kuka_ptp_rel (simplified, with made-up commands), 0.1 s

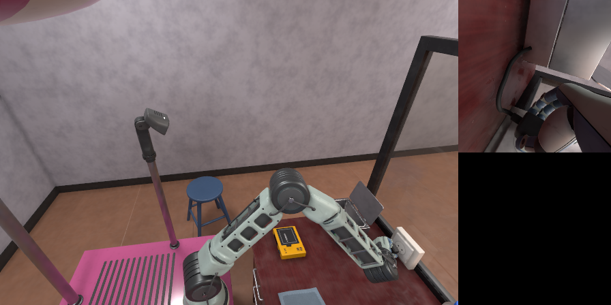R joints -9 36 -25 104 -70 -62 -21, 1012 -62 57, 87 4 -48, -2 100 5, 29, tips 15 17 104, 19 60 105, 2 58 106, -9 36 47, -18 36 43. Camera 353 -554 911, 6 84 -54, 99 -11 -5

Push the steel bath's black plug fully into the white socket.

PTP_REL {A1 -0.26, A2 -0.07, A3 -0.11, A4 0.25, A5 0.30, A6 0.39, A7 -1.12}
GRIP(14.3)
